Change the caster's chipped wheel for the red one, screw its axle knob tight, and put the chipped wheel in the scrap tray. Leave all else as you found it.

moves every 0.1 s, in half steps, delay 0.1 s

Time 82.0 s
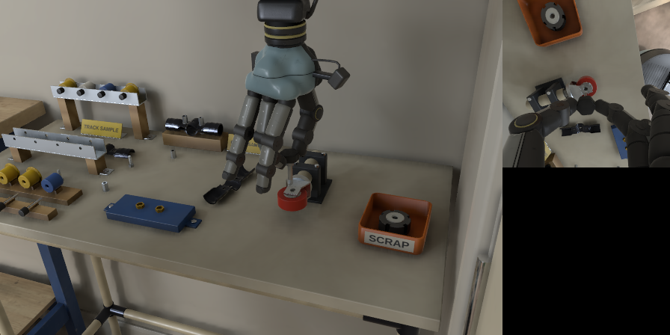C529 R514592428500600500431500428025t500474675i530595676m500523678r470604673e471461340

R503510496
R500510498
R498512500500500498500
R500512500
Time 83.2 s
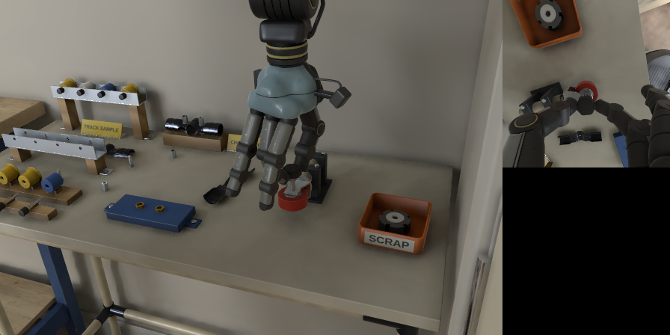C529 R514599427500600500431500428025t500474675i530595676m500523678r470604673e473463342

R500510500
R500510500
R500510500
R500512500
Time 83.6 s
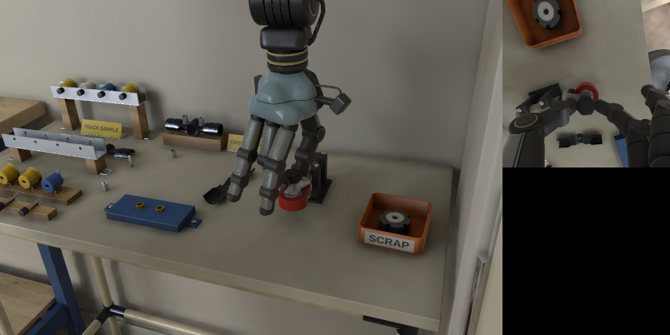C529 R514602427500600500431500428025t500474675i530595676m500523678r470604673e474464342

hold
hold
hold
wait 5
R500500498500540500500
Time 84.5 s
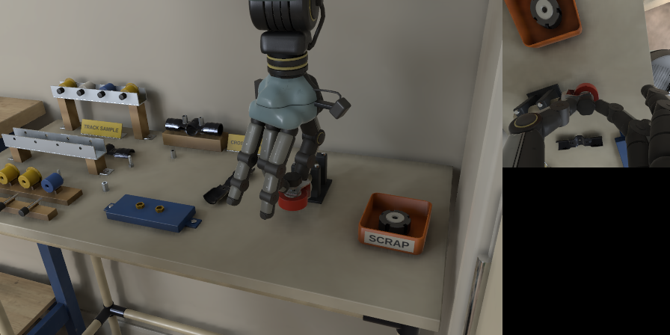C529 R514603427500600500431500428025t500474675i530595676m500522678r470604673e475465343

R500500498502580500500t500515495m500478492
R500500498502600500500
R500500498500602500500
R500500498500602500500
